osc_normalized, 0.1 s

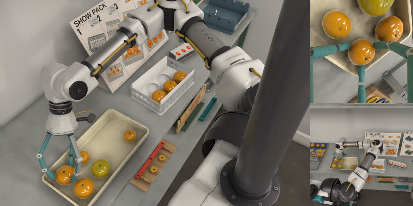R 443 99 875, -24 40 -89, -45 76 46, 54, tips 0 -33 200, 29 17 200, -29 17 200. Base. Camera 15 230 1628, 39 -52 -76, -79 -61 1

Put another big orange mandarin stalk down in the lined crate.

[0.000, 0.000, 0.000, 0.000, 0.000, 0.000, 0.58, 0.000, 0.033, -0.012, -0.044, -0.025, -0.018, 0.039, -0.024, -0.018, 0.000, 0.000, 0.000]
